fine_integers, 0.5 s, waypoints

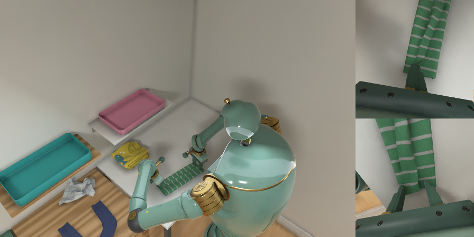R 362 -115 813, -1 0 -100, 98 -18 -1, 44. L 434 120 835, -5 -39 -92, -98 18 -2, 0. Base. Camera -213 731 2106, 49 -56 -67, -75 -66 1
36207,-11517,81271,-24122,-20032,110,4397,43417,11980,83547,18001,-21650,3955,0,0,0,0

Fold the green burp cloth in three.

36203,-11516,81270,-24125,-20035,114,4397,41255,13340,82373,16975,-20327,5125,0,-10,3,1
